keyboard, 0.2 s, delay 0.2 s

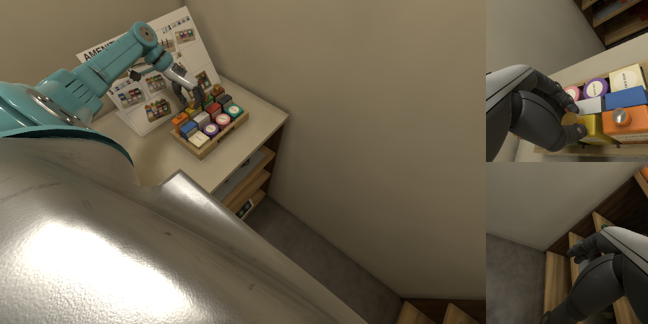R 313 738 -195, 0 100 0, 93 0 36, 96, tips 15 -12 123, 21 106 124, 4 106 125. L -175 504 546, 1 100 -1, -98 1 18, 15, tips 20 -32 124, 24 -62 125, 5 -63 125. Base. Head 40 58. Camera 1473, 0 85 53, 100 0 0

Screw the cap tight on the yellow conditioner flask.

L> a1 r3 s1 z3 thumb 1 3 0 index 0 -2 0 middle 0 -2 0
